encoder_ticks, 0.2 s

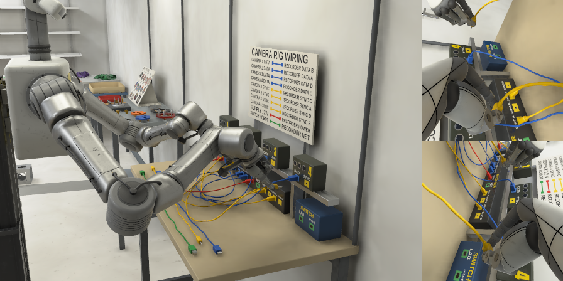R joints 19 56 -16 115 60 -55 -50, 664 -362 176, 61 -18 -77, 29 96 0, 1, tips 17 39 134, 18 62 136, 7 49 67, -11 47 60. L joints 47 12 -53 102 14 -72 -13, 666 -94 167, 62 18 -77, -26 97 2, 1, tips 17 -39 133, 17 -62 135, 7 -49 68, -11 -47 60. Torso joints 821. Base. Camera 57 -1441 652, 35 90 -27, 93 -36 0
2267,2689,1870,3358,2728,1419,1483,1,17,39,134,18,62,136,7,49,67,-11,47,60,2580,2189,1448,3203,2211,1232,1896,1,17,-39,133,17,-62,135,7,-49,68,-11,-47,60,821,0,0,2048

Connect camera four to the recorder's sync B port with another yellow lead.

2301,2701,1862,3301,2831,1437,1374,0,23,74,117,24,27,117,7,49,68,-11,47,60,2612,2189,1411,3125,2262,1342,1874,1,22,-72,117,25,-27,116,7,-49,68,-11,-47,60,821,0,0,2048
